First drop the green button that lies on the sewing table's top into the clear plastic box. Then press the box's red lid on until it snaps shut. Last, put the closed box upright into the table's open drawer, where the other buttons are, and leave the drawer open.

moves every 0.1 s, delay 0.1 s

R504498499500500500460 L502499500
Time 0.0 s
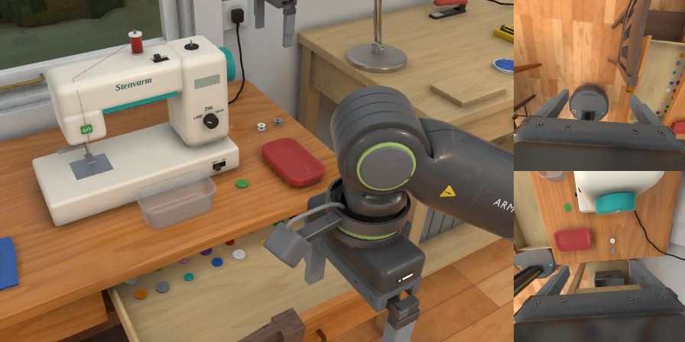C536 R513615530500600500451500587110e581537510 L526608335500600500451500587110e595579333

R504499495500503500460
R504502490500507500460
R504504485500512501500
R504506480500516501460
R504507477500517500463
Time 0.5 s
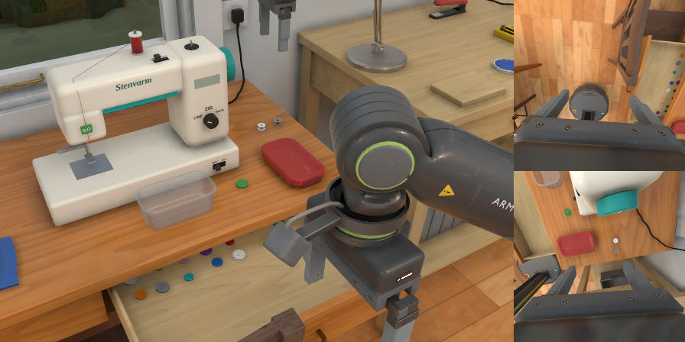C536 R513617526500600500464500593079e581536510 L526608335500600500451500587110e595579333

R503508477500518500500
R501508478500519500500
R500508479500519500500
R500509479500518501500
R499509479500518501500
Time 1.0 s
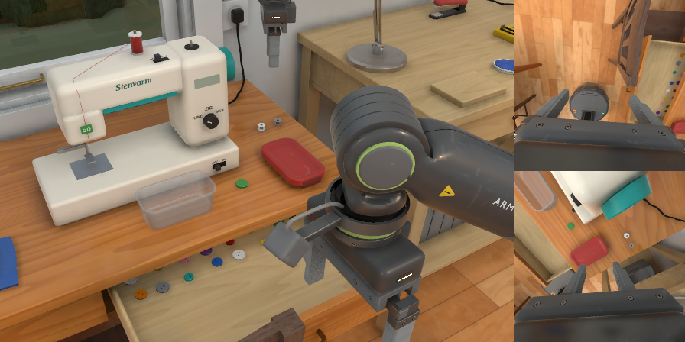C536 R512622514500600500498500600049e582540510 L526608335500600500451500587110e595579333

R498509480500519500500
R497509480500519500500
R495510481500518500500
R494510482500518500500
R494511482500519501500
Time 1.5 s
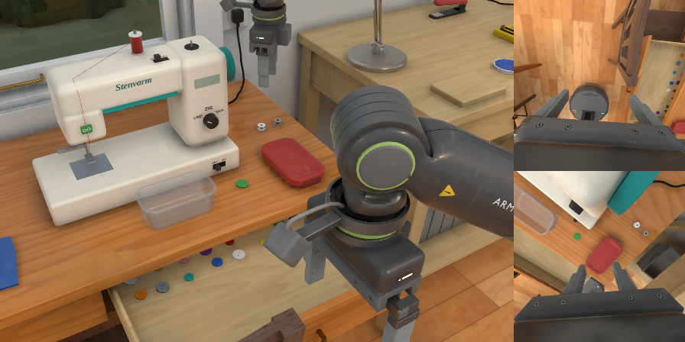C536 R509629503500600500532500595049e581553509 L526608335500600500451500587110e595579333

R493511482500519501500
R492511483500518500500
R491511484500518500500
R490512484500519501500
R489512484500518501500
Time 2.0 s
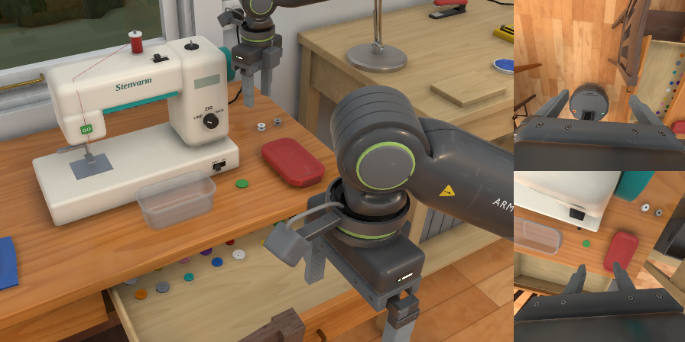C536 R503636493500600500563500577049e576568503 L526608335500600500451500587110e595579333

R488512485500518500500
R489511485500518500500
R491509487500515501500
R494507491500510501500
R497503494500506500500
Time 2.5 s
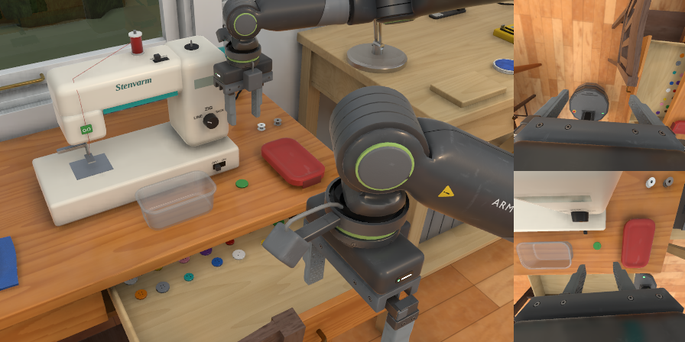C536 R497642486500600500584500554049e570579494 L526608335500600500451500587110e595579333

R500500498
hold
hold
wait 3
R503497500
R504497500
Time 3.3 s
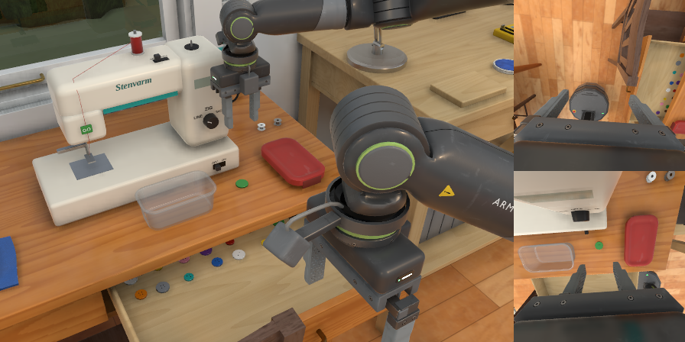C536 R496643485500600500586500551049e569581492 L526608335500600500451500587110e595579333

hold
hold
hold
R501500500 L502501499
R502504500e497508496 L502505499e498503499
R502510499e498514497 L502511500e498509499
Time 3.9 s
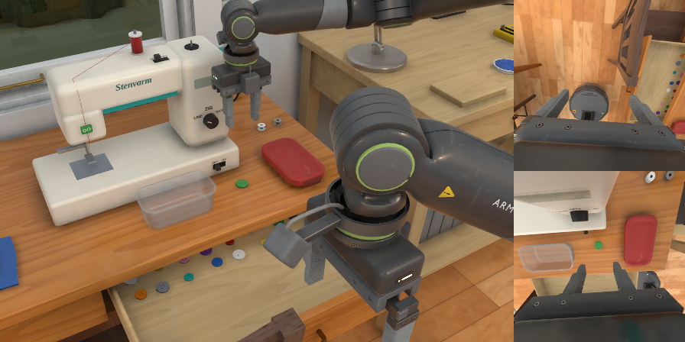C536 R496643485500600500586500551049e569580493 L526609335500600500451500587110e595579333

R502516499e497520497 L502517500e498515499
R501522500e497524495 L502522500e499519500
R501527500e497527494 L502527500e500521500
R502523499e497525495 L502524500e499519500
R502519499e498522497 L503519499e499517499
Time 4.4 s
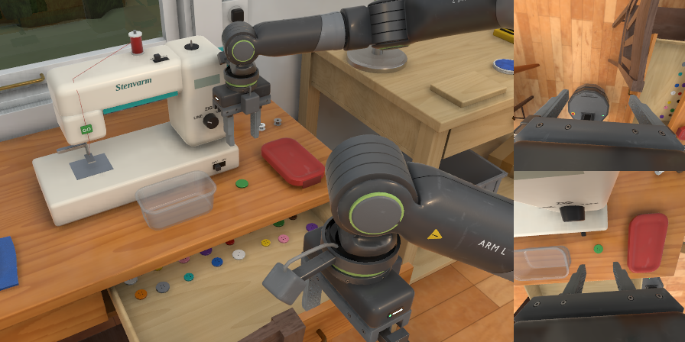C536 R496656485500600500586500551049e569591492 L526621335500600500451500587110e595590333

R502517500e497521497 L503517499e498516499
R502518500e497522496 L502519499e498517499
R502518500e497522497 L502519500e498517499
R501519499e497523496 L502520500e498517499
R501518499e497522497 L502519500e498517499
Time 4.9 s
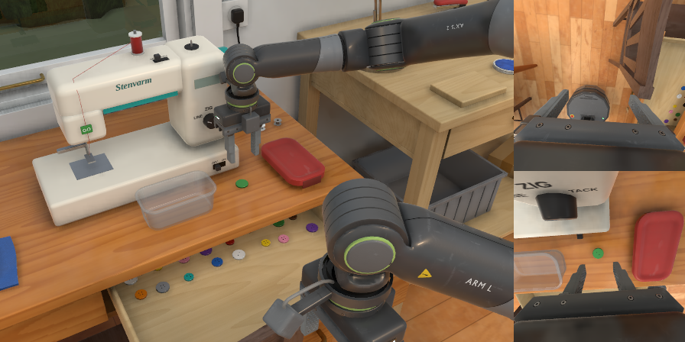C536 R496666485500600500586500551049e569602492 L526632335500600500451500587110e596601333

R502519500e498523497 L502519499e498517499
R502519500e498523497 L502519499e498517499
R502518500e498522497 L502518500e498517499
R501514499e497520498 L502514500e497515499
R501508500e497514499 L502508500e497509499
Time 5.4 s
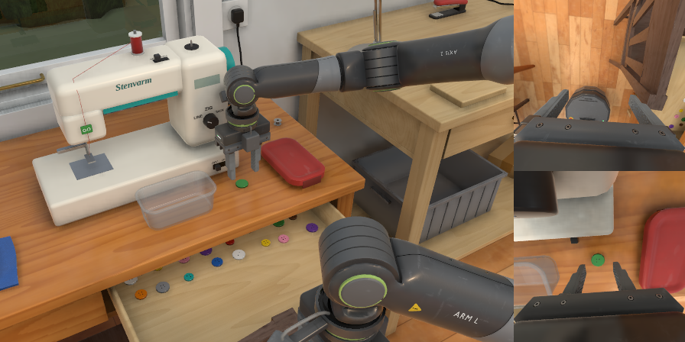C536 R496678485500600500586500551049e569614492 L526643335500600500451500587110e595613333

hold
R502498500
hold
hold
hold
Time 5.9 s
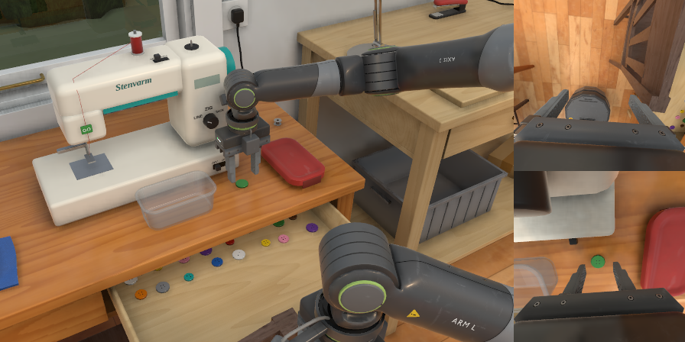C536 R496679485500600500586500551049e569616493 L526644335500600500451500587110e595616333

R500507500500501500500
R499514500500502500500
R499514500
R501509500
R502504500
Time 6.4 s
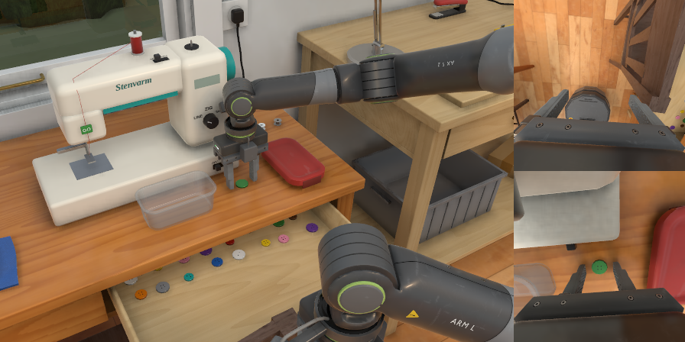C536 R495684485501600500587500549049e568619490 L526645335500600500451500587110e595616333

hold
hold
R501500500500501501494
hold
R502500500500500500500
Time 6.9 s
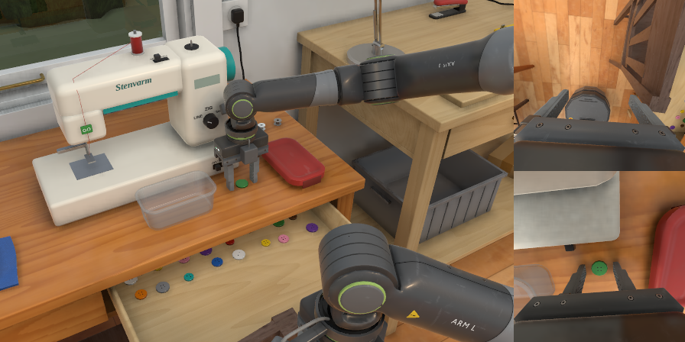C536 R495685485500600500587501549049e569620490 L526645335500600500451500587110e595616333

hold
R501500499500500500494
R501500499500500500494
R502500500500500500494
R502500500500500500494
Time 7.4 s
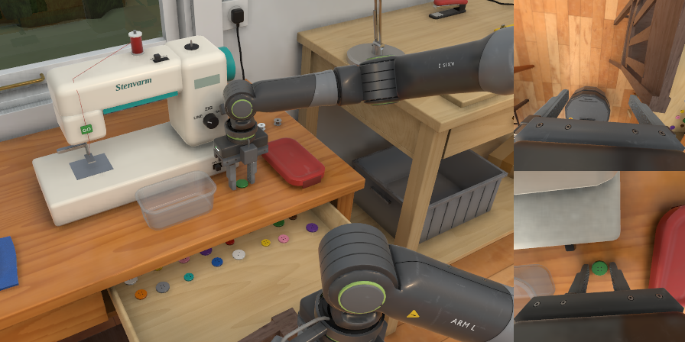C536 R495685485500600500587500549035e568620490 L526645335500600500451500587110e595616333

R502500500500500500494
R502500500501500500494
hold
R502500500500500500500
R502500500500500500494
hold
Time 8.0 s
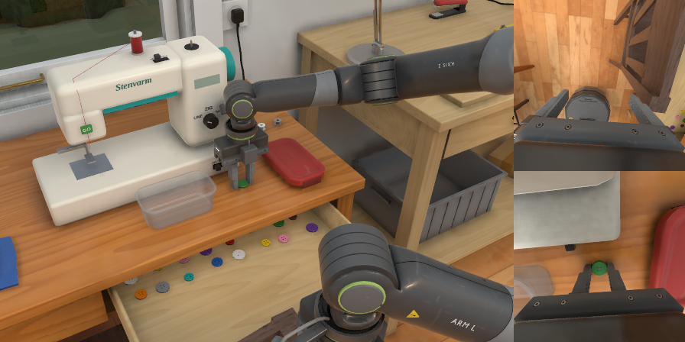C536 R495685485500600500587500549029e569620490 L526645335500600500451500587110e595616333

hold
R500489499
R498476497
R494464494
R490458491
R481462485499500503500
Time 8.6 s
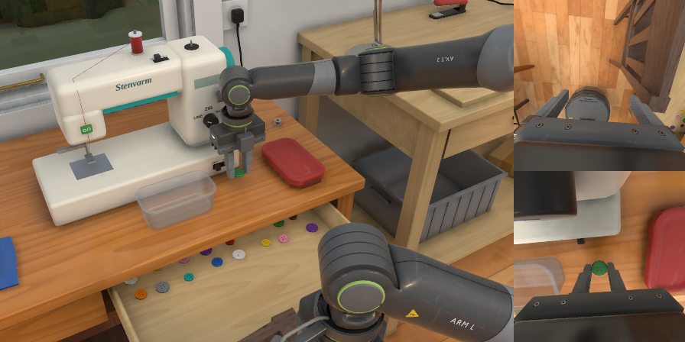C536 R493674484500600500587500549029e567616491 L526645335500600500451500587110e595616333

R471471478498500506500
R464484474498500507500
R461493472499500508500
R462497472499500509500
R465498474499500508500
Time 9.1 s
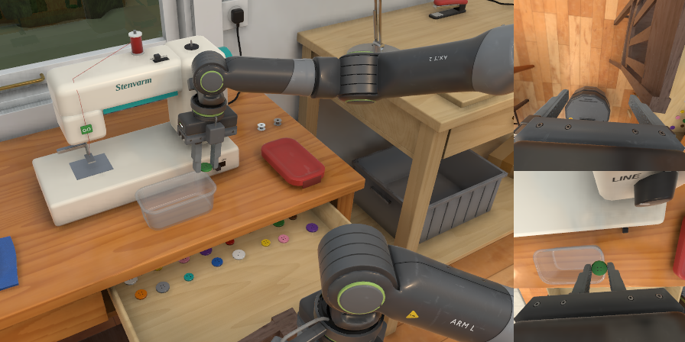C536 R474663471489599497587511549029e555614480 L526645335500600500451500587110e595616333

R473498479499500506500
R482498485499500505500
R492499493 L502499500
hold
hold
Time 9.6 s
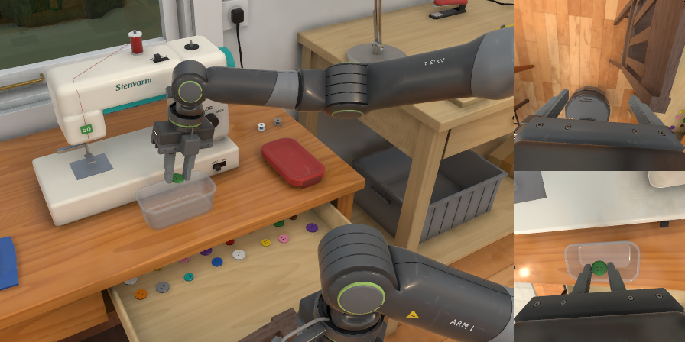C536 R463663463481598496585519549029e547614468 L526645335500600500451500587110e595616333

hold
R502508500
R502518500
R502527499
R502530499
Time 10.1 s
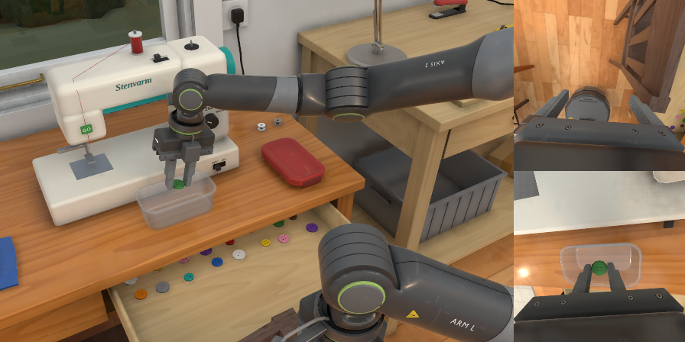C536 R463669463481598496585519549029e547615467 L526645335500600500451500587110e595616333

R503525499
R503517499500500500513
R502508500
hold
hold
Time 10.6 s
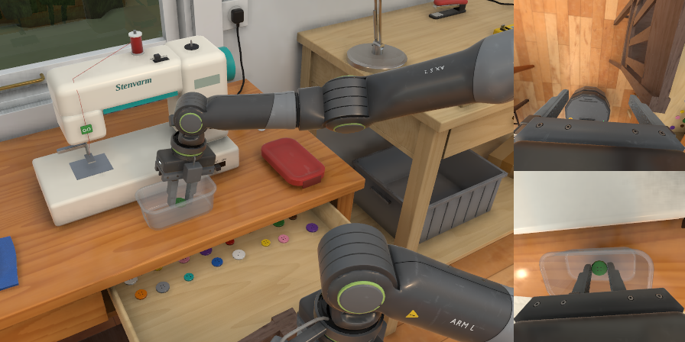C536 R463680463481598496585519549029e547619463 L526645335500600500451500587110e595616333

hold
hold
hold
hold
R503486500
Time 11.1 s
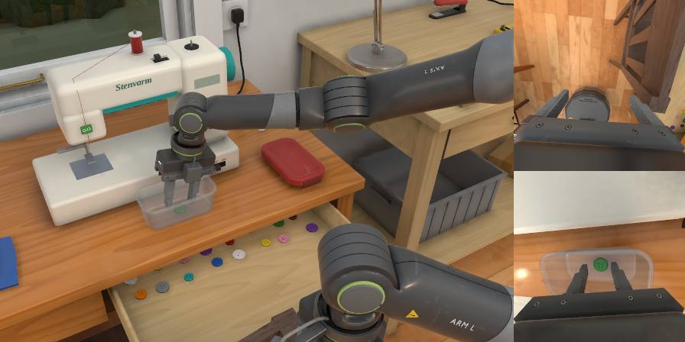C536 R463680463481598496585519549042e547619463 L526645335500600500451500587110e595616333

R504473500
R507463503501500501500
R513460508
R526471517503500499500
R538487525505501498540
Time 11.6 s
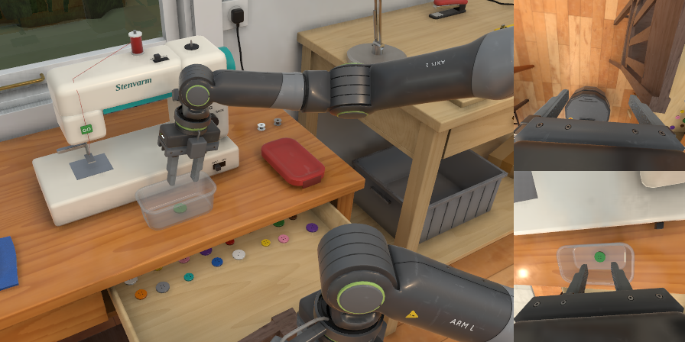C536 R467664465480598497585519549042e550616471 L526645335500600500451500587110e595616333

R544497528505501499540
R545501528505500499540
R545503528505500498540
R544506529505501498540
R544509529505501498540
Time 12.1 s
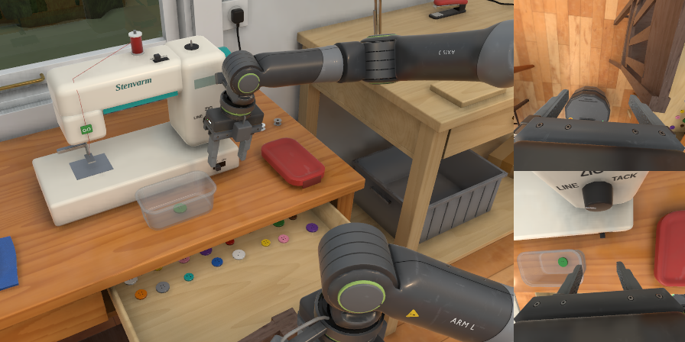C536 R490664481483598508586511550069e568611495 L526645335500600500451500587110e595616333

R543511528505500499534
R543512527505500499500
R543512527505501498500
R541512527505501498500
R538511525504500499500
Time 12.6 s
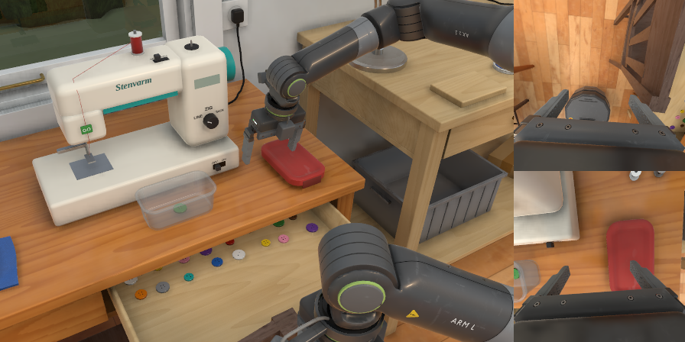C536 R513671496486597518587504549110e584593510 L526645335500600500451500587110e595616333

R530508519503500499500
R521505513503500499500
R512502507
R505499502
hold
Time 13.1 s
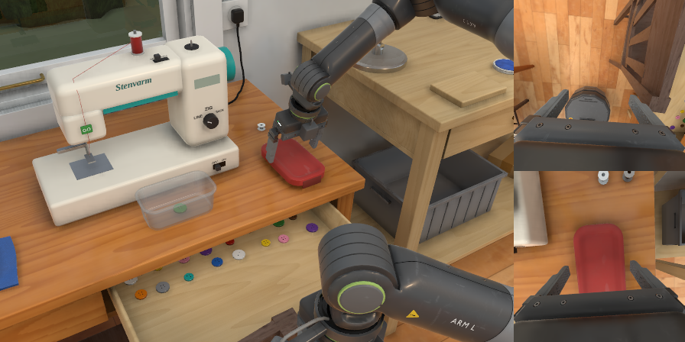C536 R524675503487597522587500549110e589581513 L526645335500600500451500587110e595616333

hold
R502507501
R502517501
R502521500
R502518499
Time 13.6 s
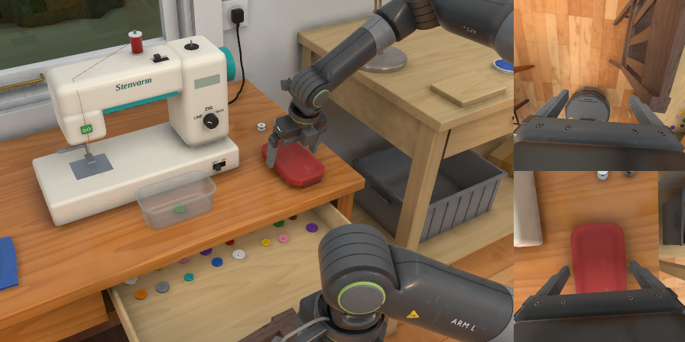C536 R524680504487597522587500549110e591588514 L526645335500600500451500587110e595616333

R502509499
R501501499500501500500
hold
R501499500500500500460
R502499500500500500460
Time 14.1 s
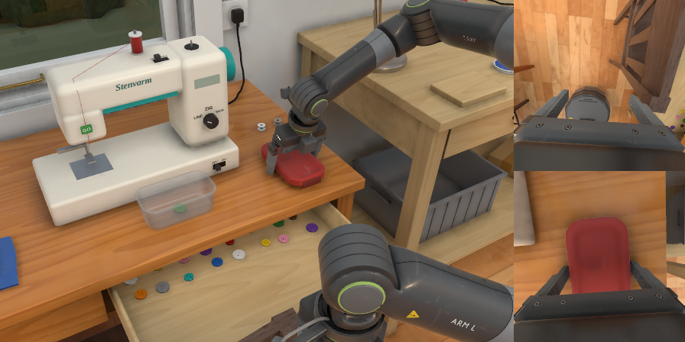C536 R524684503488597522587500549110e593597513 L526645335500600500451500587110e595616333

R502499500500500500460
hold
hold
R501498500500500500460
R501498500500500500490
R501498500500500501490
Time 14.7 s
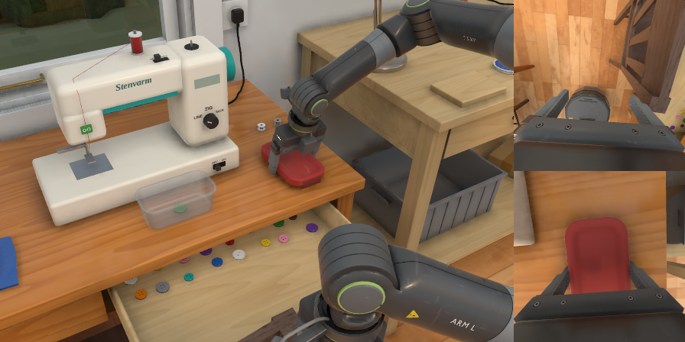C536 R525684503488597522587500549097e593597513 L526645335500600500451500587110e595616333

R502499500500500501490
R502499500
hold
hold
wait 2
R497487495501497500500
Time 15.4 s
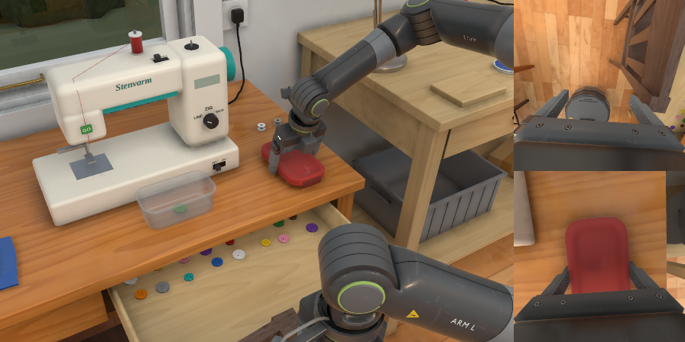C536 R525684504487597522587500549097e593596513 L526645335500600500451500587110e595616333

R492475490501493500500
R486468483501490501500
R482466478501487501500
R482473479502484501500
R483483482502483501500
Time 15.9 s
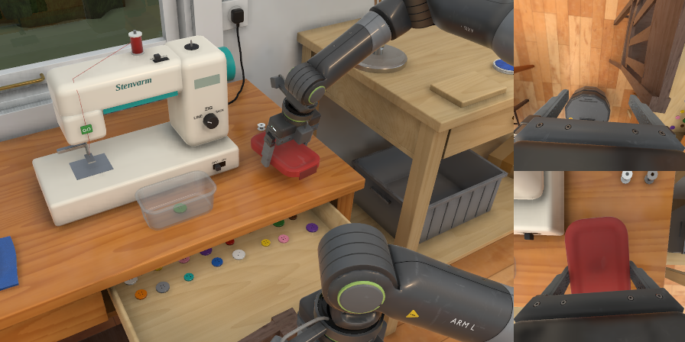C536 R518672497483596522579500561097e587586513 L526645335500600500451500587110e595616333

R483489482501483501500
R482491482501482501500
R481494481502482502500
R480496480502483502500
R479496481502483501500
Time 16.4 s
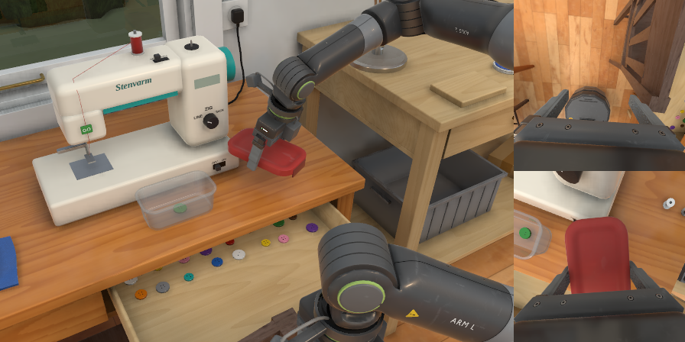C536 R507666487475595518554499584097e583593510 L526645335500600500451500587110e595616333

R479496482502482501500
R478497483502482501500
R478498483501483501500
R477498484501483502500
R476498485502482502500
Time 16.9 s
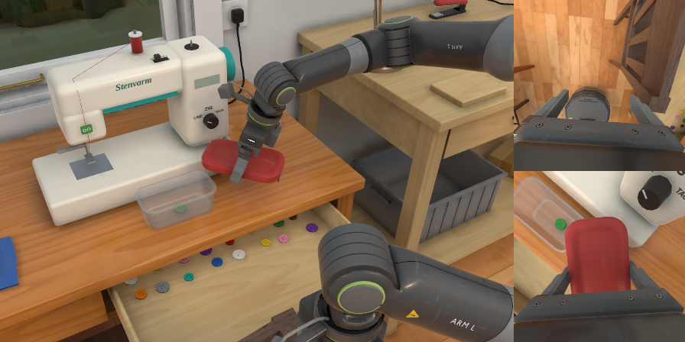C536 R494665477469594511524497597097e578607503 L526645335500600500451500587110e595616333

R476498486502482502500
R476498487502483501500
R475498488502483501500
R475499488502482502500
R475499488502482502500
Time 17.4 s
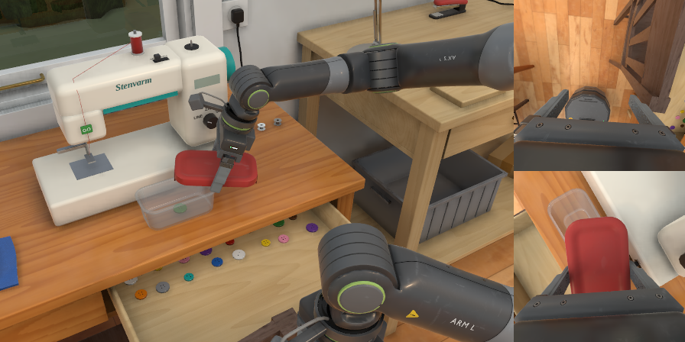C536 R480665469465594502490494599097e569616493 L526645335500600500451500587110e595616333

R475499488502483501500
R476498488502484501500
R478498489502484502500
R483499491501487502500
R489499494501491501500
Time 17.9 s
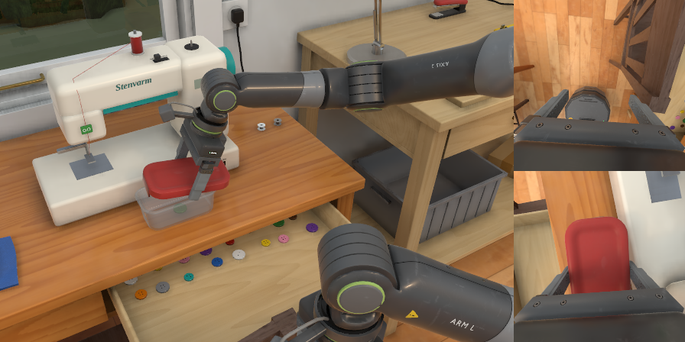C536 R466665463463593494459490591097e558619480 L526645335500600500451500587110e595616333

R495498497
hold
hold
hold
R502501500
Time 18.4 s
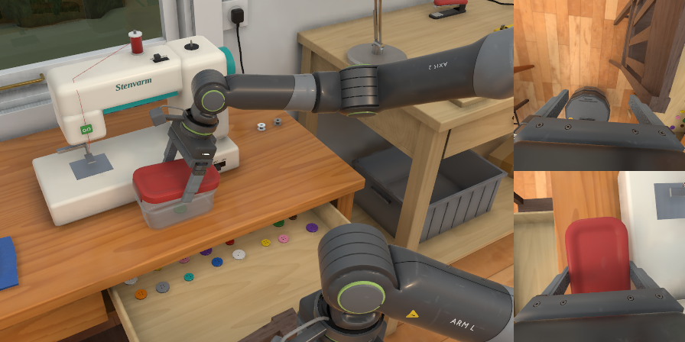C536 R462665461463593491452489587097e555619476 L526645335500600500451500587110e595616333

R503505500
R503506500
R502505500
R501504499
R501504498
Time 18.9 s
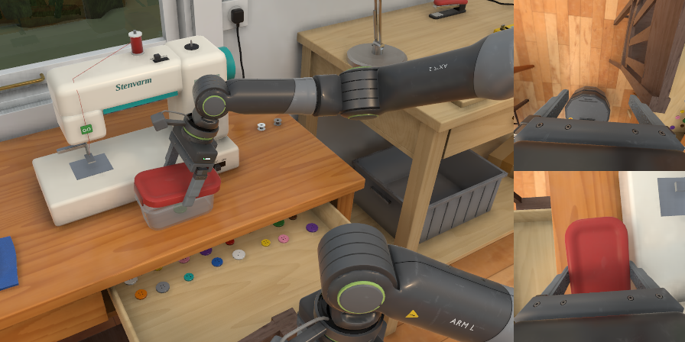C536 R462669462463593491452489587097e556620476 L526645335500600500451500587110e595616333

R499501498
R497500497500500499500
R497500498501500497500
R499502499502500495500
R501502500503500494500
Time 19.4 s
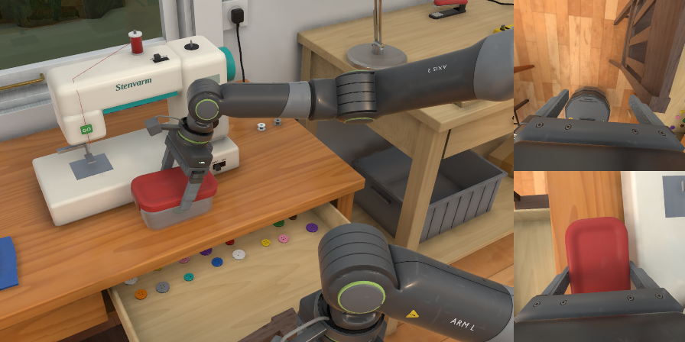C536 R461670461466594492451490587097e553620472 L526645335500600500451500587110e595616333

R502501500503501494500
R502500501501500496500
R501500502499500498500
R501501502497500498500
R501501501496500498500
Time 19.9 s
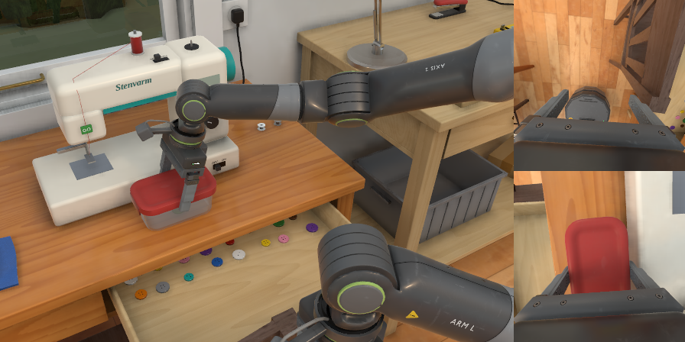C536 R460672461474596493451493587097e549618467 L526645335500600500451500587110e595616333

R502502500496500498500
R503503499496500498500
R503505499
R503507500
R503512500
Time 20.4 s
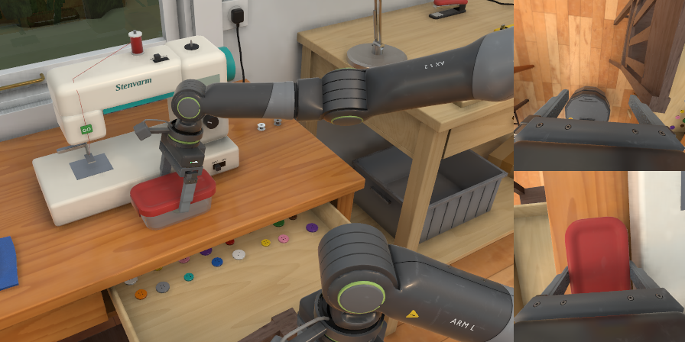C536 R460674461477597487451500587097e546616465 L526645335500600500451500587110e595616333

R503517500
R503521500
R503524500
R503525500
hold
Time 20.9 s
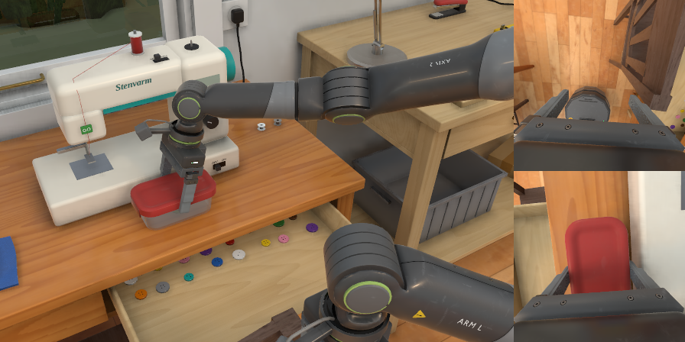C536 R460674462476596487450500587097e545614462 L527644335500600500451500587110e595615333

hold
R503517500
R503508500
R503497500
R503487500
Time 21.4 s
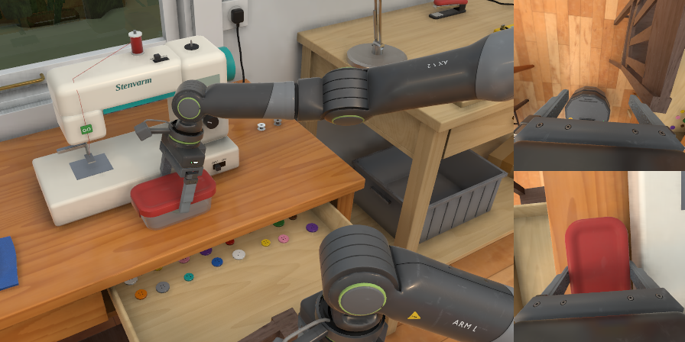C536 R460674462477596487450500587097e545615463 L526645335500600500451500587110e595615333

R503480499
R504478499
R505486500
R503494500
hold
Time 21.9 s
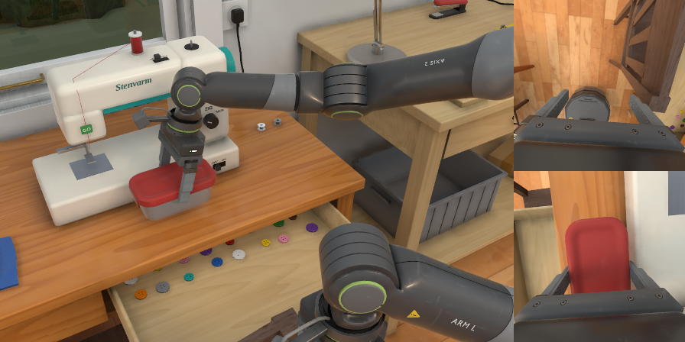C536 R460667462478597488451500587097e547614467 L526644335500600500451500587110e595616333

hold
hold
hold
R503498499
hold
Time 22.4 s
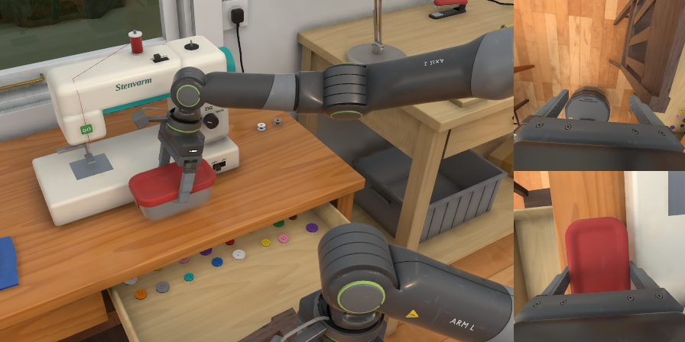C536 R460667462478597488451500587097e547614467 L526645335500600500451500587110e595616333

hold
R509499489
R517500477
R524501467
R528501461
R529502457
